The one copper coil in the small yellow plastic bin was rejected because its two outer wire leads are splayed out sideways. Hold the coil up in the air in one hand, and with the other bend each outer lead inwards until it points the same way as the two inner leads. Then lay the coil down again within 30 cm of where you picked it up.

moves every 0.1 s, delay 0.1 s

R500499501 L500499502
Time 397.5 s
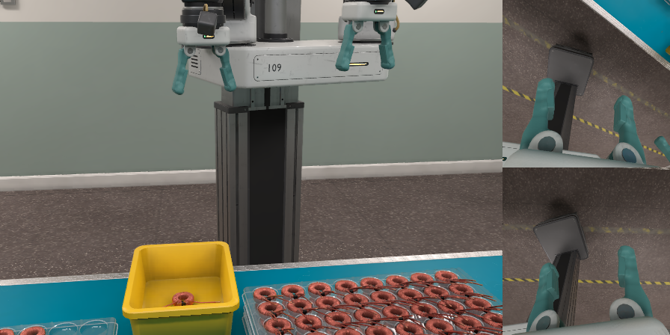C517 R482529450500600500409500460072e487420505 L546519451500600500408500460072e562429518

R500501498499501500500
R500505493498501500500
R499513482496503499500
R498522469494505498495
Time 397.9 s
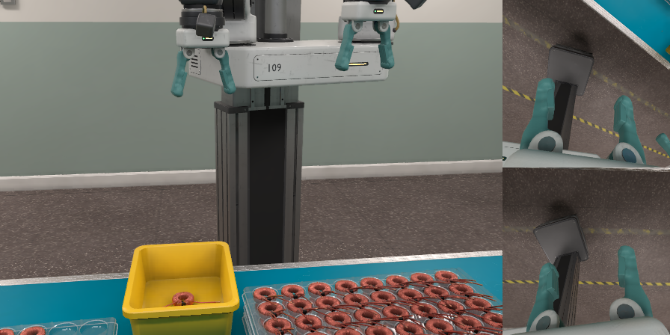C517 R481530449500600499408500461072e487420503 L546519451500600500408500460072e562429518

R497529458492507498500
R497533452490508497500
R496535450489508497500
R496535450489508497496
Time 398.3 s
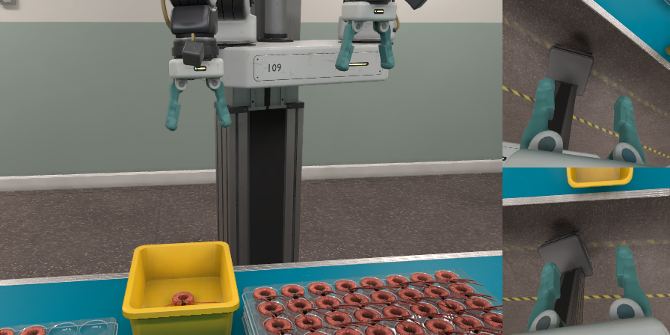C517 R480542432503599489405499469067e485426487 L546519451500600500408500460072e562429518

R496535450489508497500
R496534449489508497500 L501499501
R496533451490508498500
R497531454490508498497
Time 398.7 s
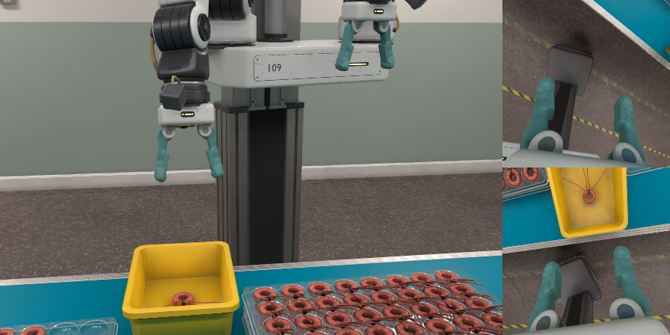C517 R478554415505597478402500478063e481438471 L546519451500600500408500460072e562429518

R498525463491506498500
R499517474493504498500
R499508486496503499500
R500502494
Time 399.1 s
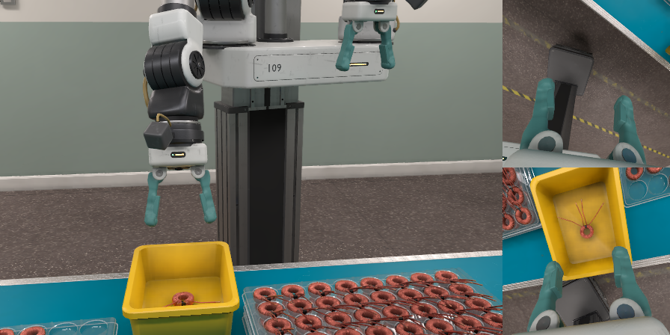C517 R477565400505594467401500486060e477450461 L546519451500600500408500460072e562429518

hold
hold
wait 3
R501498502
R501498503
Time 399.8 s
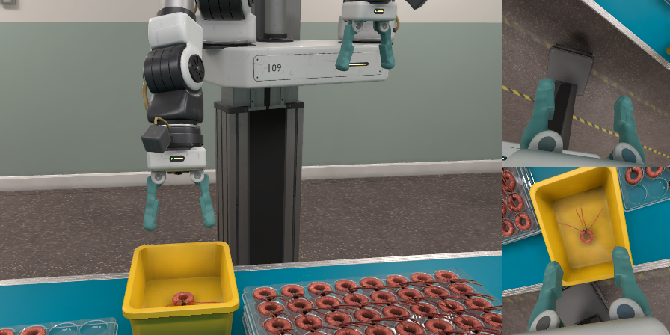C517 R477565399504594466401500487060e477451460 L546519451500600500408500460072e562429518

hold
hold
hold
R501503499500500500496
R501510496500500500485
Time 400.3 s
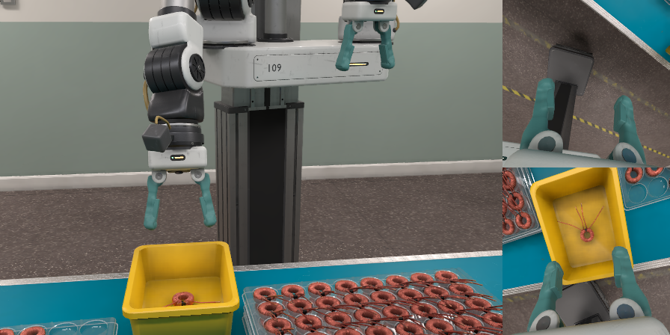C517 R477565399504594466401500487060e477451461 L546519451500600500408500460072e562429518

R502523492500501500500
R502532489499502500480
R502538487
R502537487
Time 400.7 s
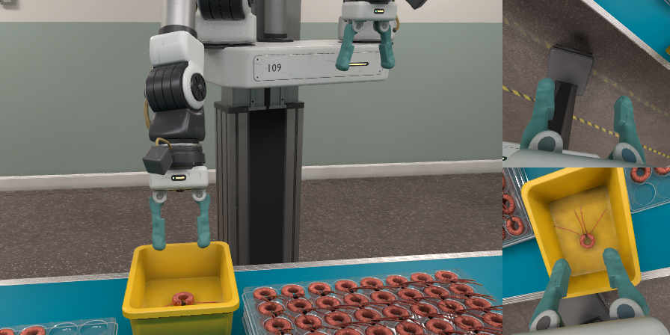C517 R478573396504594467401500488040e478458457 L546519451500600500408500460072e562429518

R502529491
R501519495
R500508498
hold
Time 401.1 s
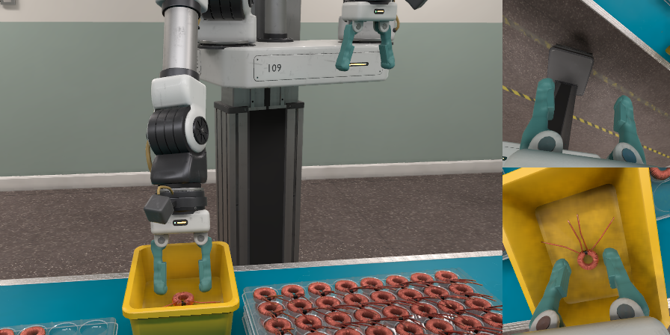C517 R478584392504594466401500489040e478470452 L546519451500600500408500460072e562429518

hold
hold
R501501500
R501503499
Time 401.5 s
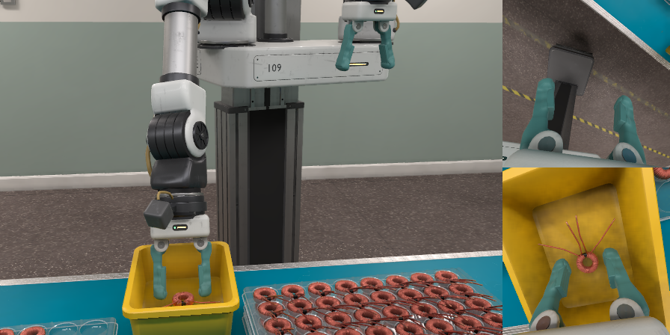C517 R478585391504594466401500489040e478471452 L546519451500600500408500460072e562429518

R501505499
R500505500
R500503501
hold
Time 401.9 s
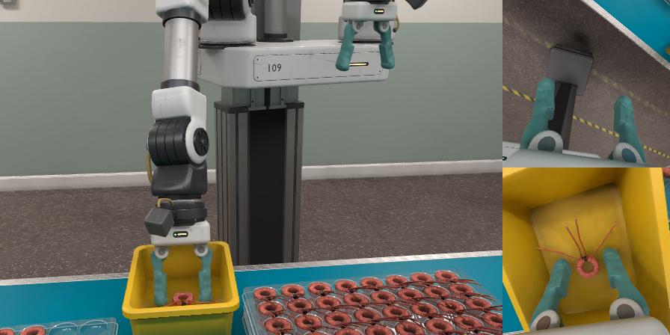C517 R478587391504594466401500489040e478473451 L546519451500600500408500460072e562429518

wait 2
R500504502
R501508503501501500490
R501508503501501500490
R501508503501500500490
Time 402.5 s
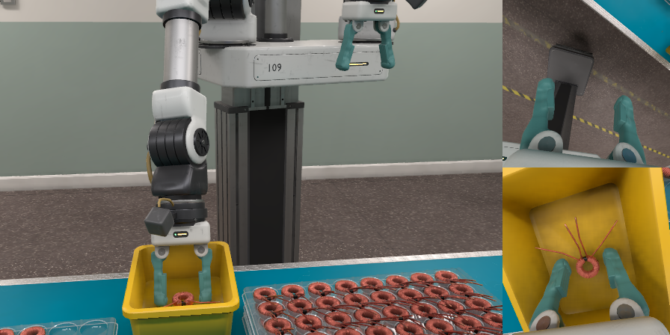C517 R478588391504594465401500489040e478473451 L546519451500600500408500460072e562429518

R501508503501500500500
R500509502501500500490
R500508502501500500490
hold
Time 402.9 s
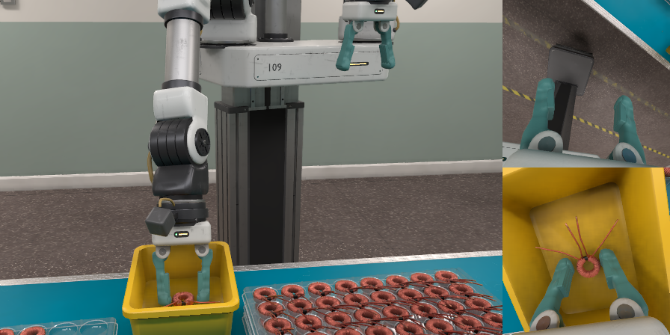C517 R478588391504594465401500490032e478473451 L546519451500600500408500460072e562429518

hold
hold
hold
hold
hold
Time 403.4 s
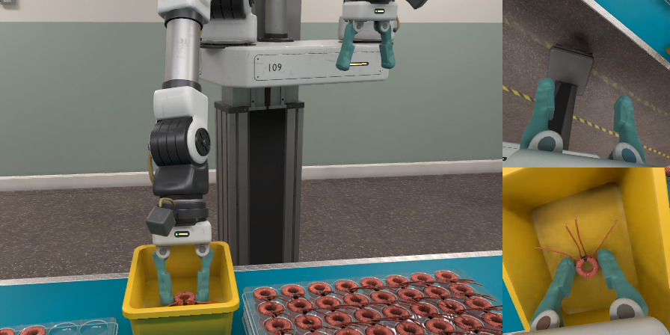C517 R478588391504594465401500489028e478473451 L546519451500600500408500460072e562429518

R499500502501501501490 L499500498499500501500
R499491502499501502500 L499500495499500502500
R499475501494501502500 L498501491498500504500
R501461500488501501500 L498501488496500506500
R501454500484500499500 L497501483494501508500
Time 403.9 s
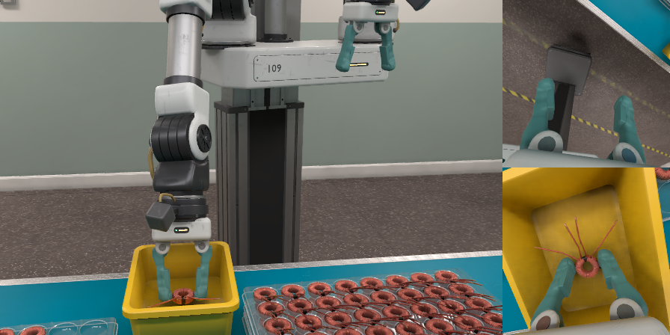C517 R478585391502593463400498491028e479470452 L545520449498600499408498460072e562430517

R501456500482499498500 L497501479494501509500
R503459500481498498500 L496503475494501510500
R508462502480497499500 L496503474493500511500
R515467505480495501500 L497503474493500511500
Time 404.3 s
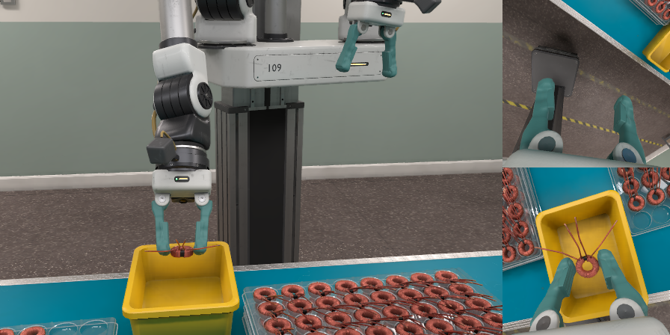C517 R478570391503584447400497491027e470457459 L544520443488599493409487461072e564432513

R521471508481493502500 L497502475493500511500
R527478512481492504500 L497502474493501511500
R531482514481491505500 L496503474493501511500
R534486516481490506500 L495503474493501511500
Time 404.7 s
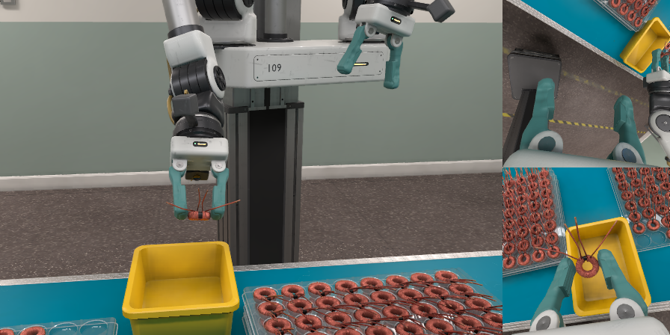C517 R485557393506567426402491484027e466452463 L542522431473595485412469463072e568436508

R535487516482489506500e507508493 L495503474493500511500
R535487517482489506500e508509492 L492505473493500511500
R535487517481490506500e510512490 L488508473493500511500
R535487517481490506500e513514489 L483511476495501509500
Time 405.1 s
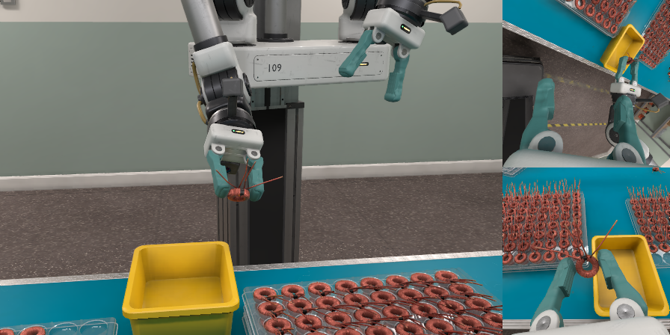C517 R496553398511551415405480476027e469454461 L540523422461590479417456467072e572442502

R536487517481490506500 L480513479496500507500
R536487517481489506500 L479513485497500504500
R533488516482490505500 L481512489
R526490514486492504500 L487508494
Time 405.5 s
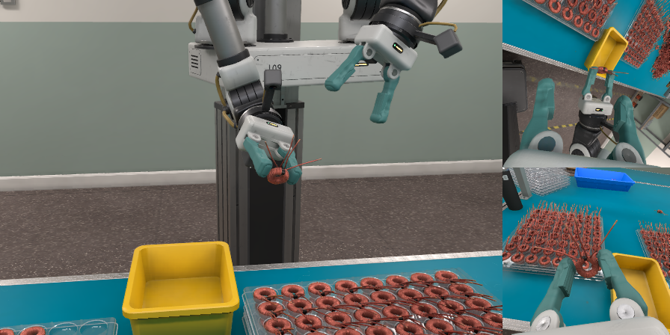C517 R511548404521528406412464470027e474459457 L533529412451583474422445470072e572451496

R519493510490495502500 L492505498
R510496506495497501500 L497502500
L499500501
hold
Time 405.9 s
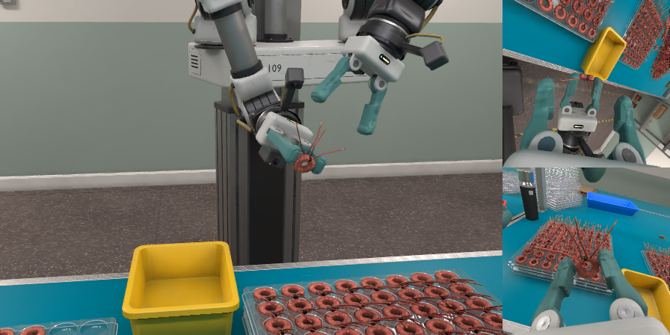C517 R519545408527516405416457469027e478462455 L529531410451583473422445470072e570454494

hold
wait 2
L501498503
hold
hold
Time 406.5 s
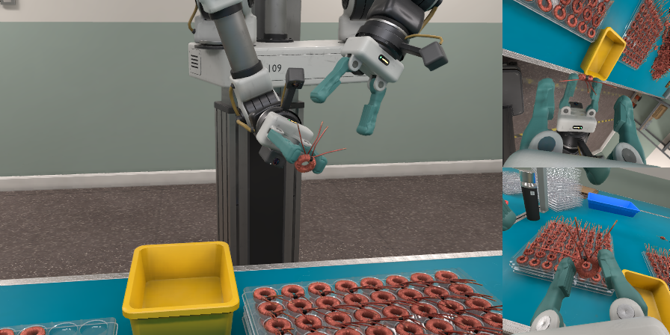C517 R519545408528516405416456468027e478462455 L529531410451583473422445470072e570454494

hold
L499502501
L497507501
L493514500
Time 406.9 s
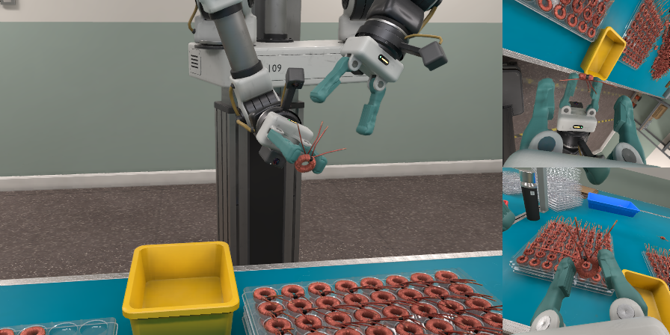C517 R519545408528516405416456468027e478462455 L529532410451583473422445470072e570454494

L490518500
L491517500
L494511500500500500500
L496502500500500499500
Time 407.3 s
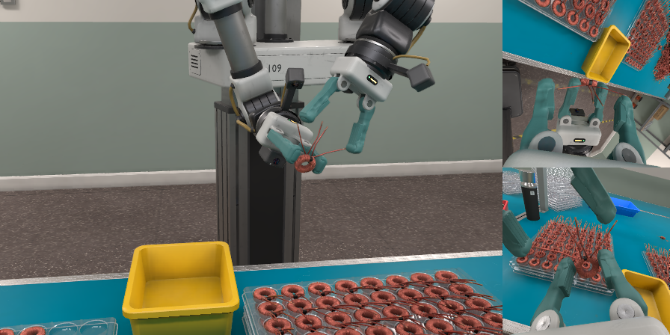C517 R519545408528516405416457468027e478462455 L525538410451583473422445470072e568458492

L496494500
L495488500501500498500
L493484499501500497500
L491484498501500496500
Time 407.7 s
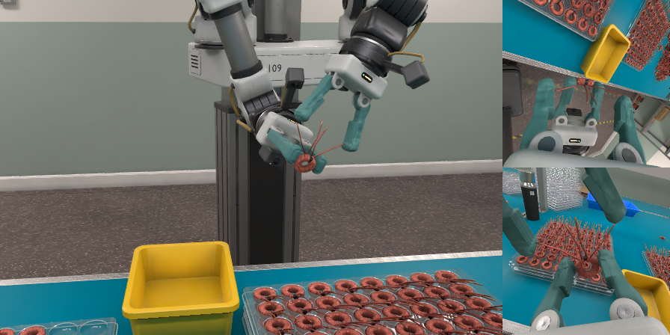C517 R519545408527516405416457468027e478462455 L523536409453584474421447470072e566458492

L490485498501500496500
L491488499501500496500
L493491499501500497500
L497497500501500498500
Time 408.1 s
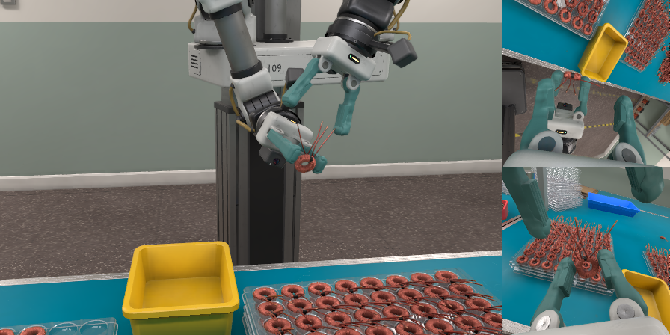C517 R519545408528516405416457468027e478462455 L520531408458587475418451469072e561458492

L500503499
L503511499500500498500
L504515498501500498500
L504514499501500498500
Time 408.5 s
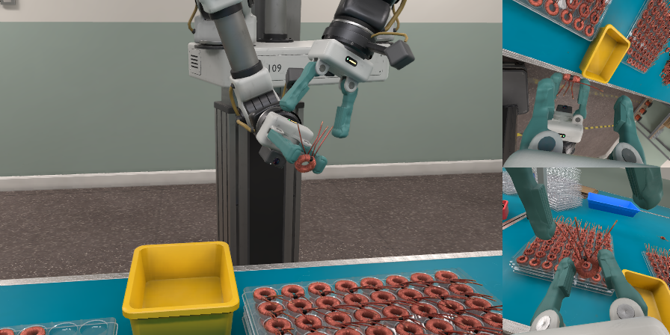C517 R519545408528516405416456468027e478462455 L520534407460588476417454469072e560460492

L503510499
L505503502500500499500
L508499505500500499500
L512496508500500498500
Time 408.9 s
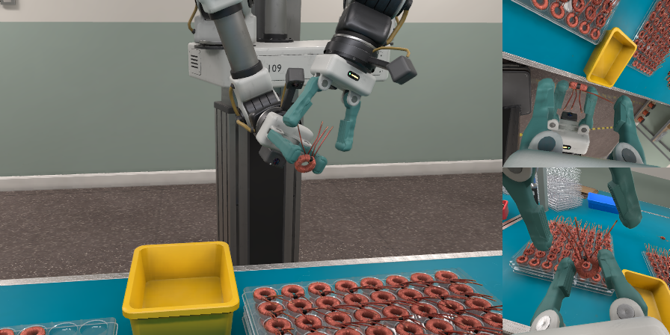C517 R519545408528516405416456468027e478462455 L521537407461589477416455468072e559463490

L515496510500500498500
L517497511501500497500
L517498511
L514499510501500498500
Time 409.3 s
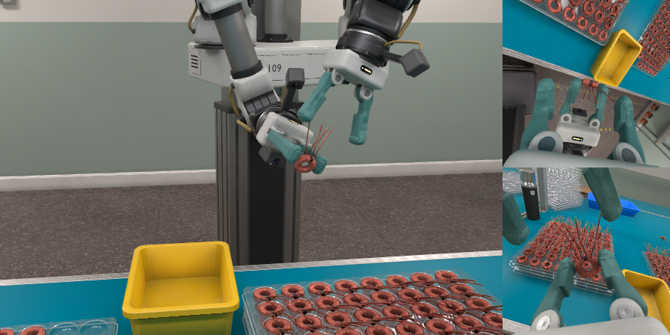C517 R519545408528516405416456468027e478462455 L526536409463590477415457468072e562458492

L510499508501500498500
L504495504500500499500
L499490501500500501500
L496486500499500503500
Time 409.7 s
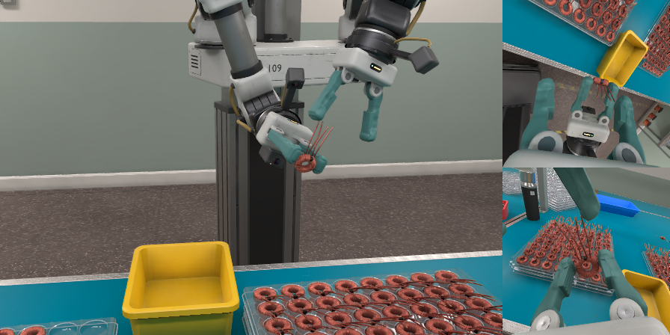C517 R519545408528516405416456468027e478462455 L530535412465591478414459468072e563455493

L496486500
L498490500
hold
L500499501
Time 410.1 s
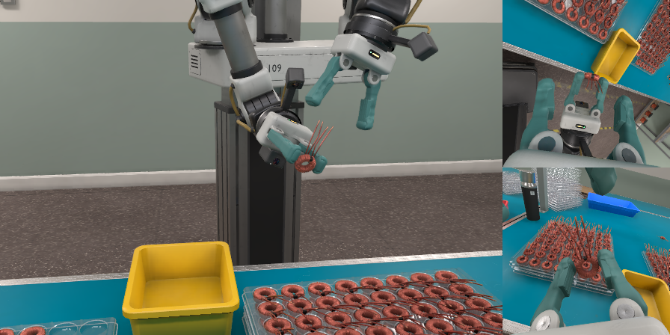C517 R519545408528516405416456468027e478462455 L528531411463590478415457468072e563454494

hold
hold
R496500499501501498500 L502498503
R491502496503502495500 L505498504
R481506492508503493500 L510497506
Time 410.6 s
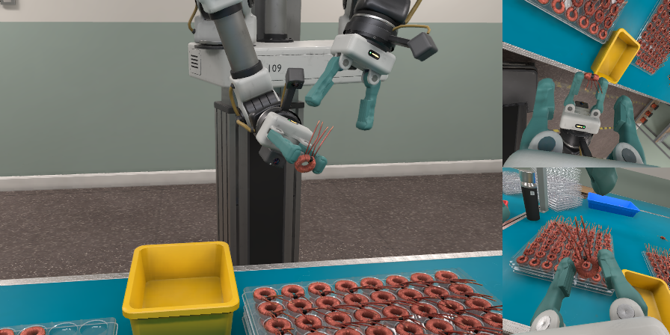C517 R519545408528516405416457468027e478462455 L528531411463590478415457468072e563454494

R474509489512505491500 L515497508
R468510486515506491500 L521495510
R468510485516506490500e477490510 L524494512
R467511486517506491500e477490511 L527493514
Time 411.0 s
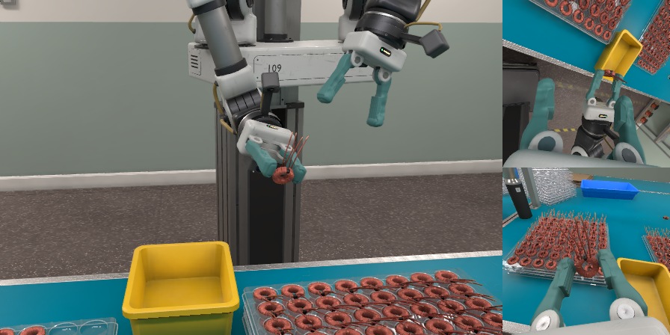C517 R511548404525524406410469468027e472460457 L532530413463590477415457468072e566451496

R467511486518506491500 L528494515
R467511486518506491500 L529494515
R468511486518506491500 L529494514
R468511486518506491500 L527494513
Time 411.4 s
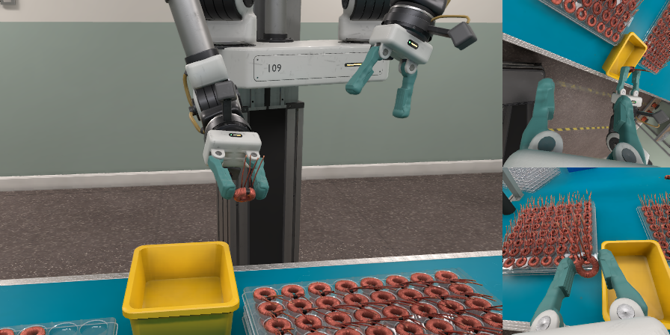C517 R497553397522544413405490472027e464457461 L544528418463590477415457468072e572445500

R468512486518505492500 L524495512
R470515488518505494500 L520495510
R474521491519504495500 L517496509
R482528495520502498500 L513497507
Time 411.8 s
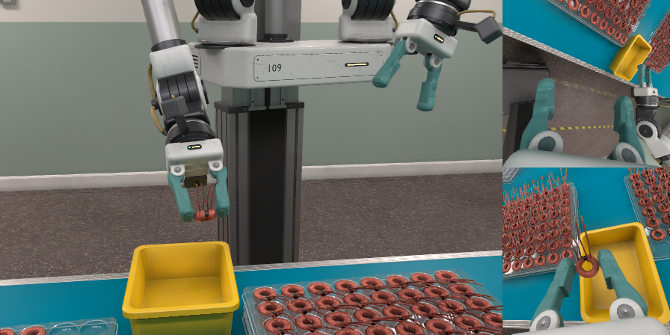C517 R484559392521561423403507478027e458457464 L553526422463590477415457468072e577442503

R489534498520500500500 L511497506
R495540501520498502500 L509497505
R499542503520498503500 L508497505
R500539504519499506500 L508498504
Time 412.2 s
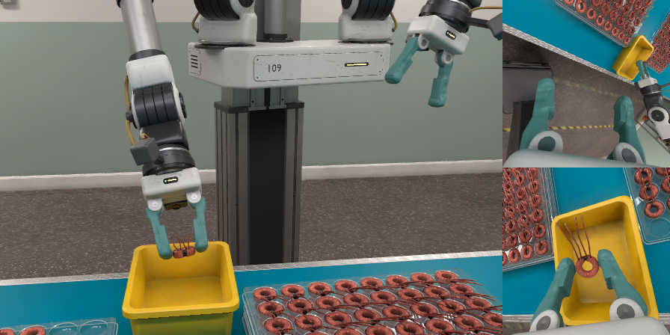C517 R479572390522578441403514482027e454466462 L557525424463590477415457468072e578440505

R500533505518501509500 L507498504
R499524504514503512500 L507498504
R499514503510505514500 L506498504
R499505501505504511500
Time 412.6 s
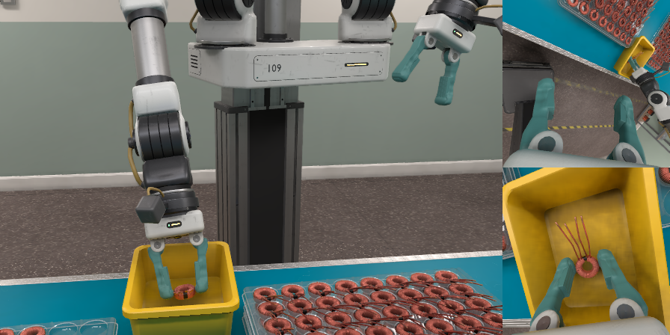C517 R479586391514591462401509485027e464473455 L560525425463590478415457468072e579439506

hold
R499498501500501501500 L500499502
hold
hold
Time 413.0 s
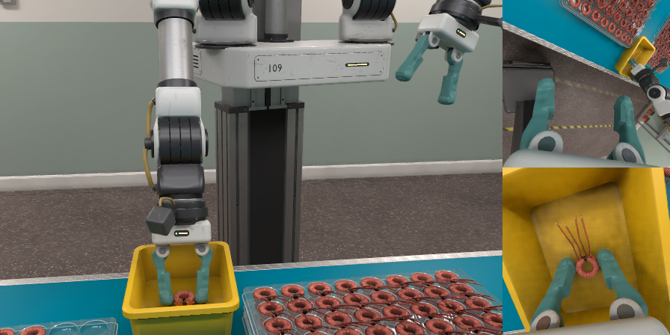C517 R478587391504594466401500489027e473473452 L561525425463590478415457468072e580439506

R501499501500500500514
hold
hold
hold
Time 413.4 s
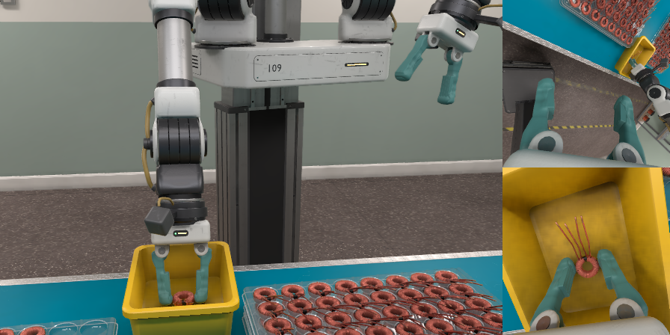C517 R478587391504594466401500489032e473473452 L561525425463590478415457468072e580439506

hold
hold
R501496502
R500491504
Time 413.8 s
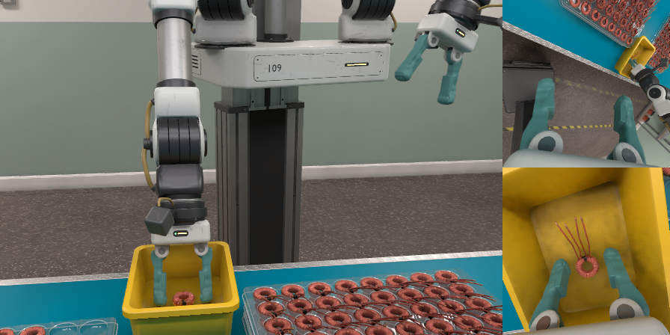C517 R478587391504594466401500489041e473473452 L561525425463590478415457468072e580439506

R500482506
R499471510
R499461513
R498454516
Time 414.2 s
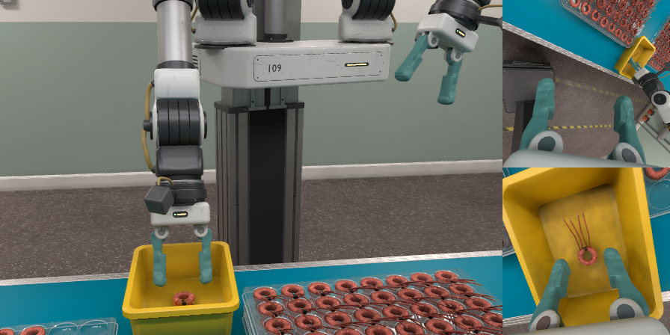C517 R478580394504594466401500489041e473467454 L561525425463590478415457468072e580439506

R499452516
R498455515
R499464513
R499475509
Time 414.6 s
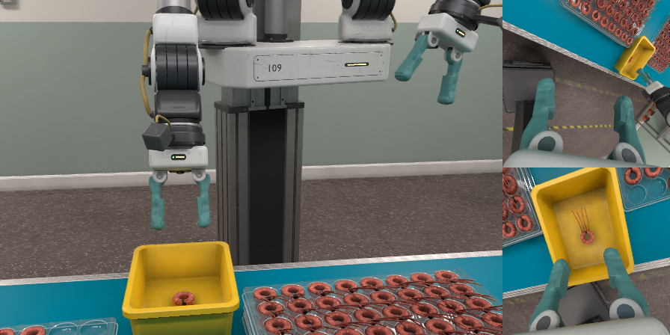C517 R477563399504594465401500489041e472451461 L561525426463590478415457468072e580439506

R500486506
hold
R501497501
hold
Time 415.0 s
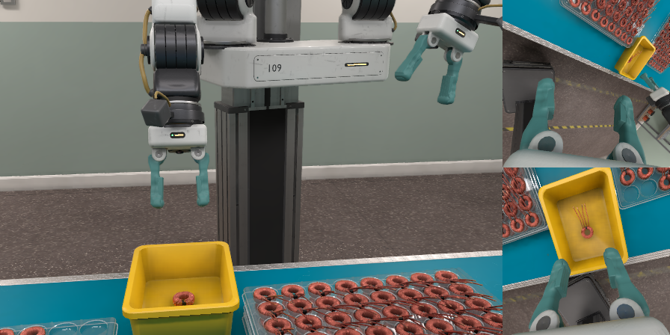C517 R477558401504594466401500489041e472446465 L561525425463590478415457468072e580439506

hold
hold
hold
hold
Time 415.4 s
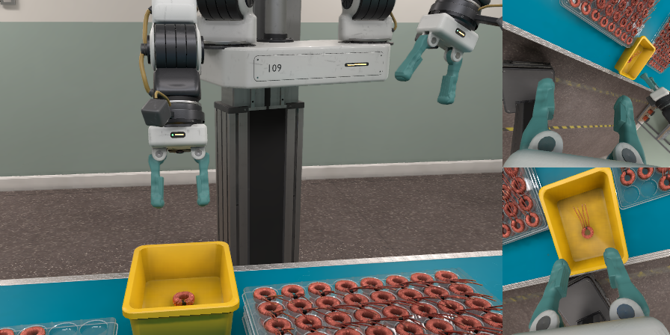C517 R477558401504594466401500489041e472446465 L561525425463590478415457468072e580439506

hold
hold
hold
hold
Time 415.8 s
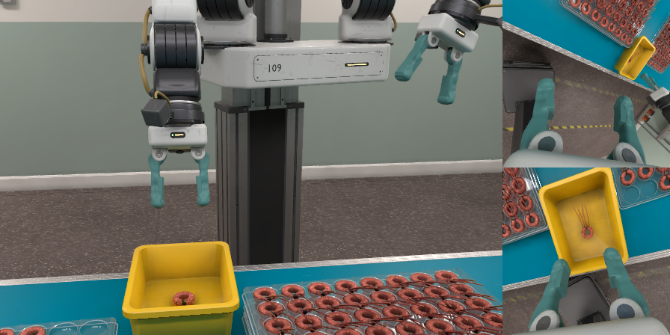C517 R477558401504594466401500489041e472446465 L561525425463590478415457468072e580439506

done
